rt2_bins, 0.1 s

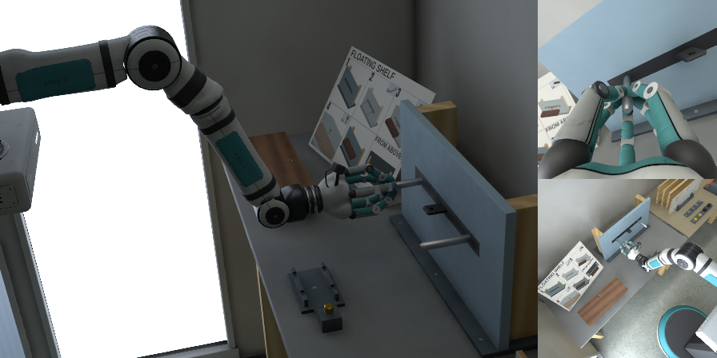R 863 32 170, 100 0 0, 0 -16 -99, 11, tips 0 -14 146, 13 -5 146, 8 11 147, -8 11 146, -13 -4 147. Base. Camera 401 -1422 1002, 13 88 -46, 98 -19 -9

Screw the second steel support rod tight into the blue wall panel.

0 128 128 128 123 127 128 237 128 128 128 128 128 128 128 128 128 128 128 128 128 128 128 128 128 128
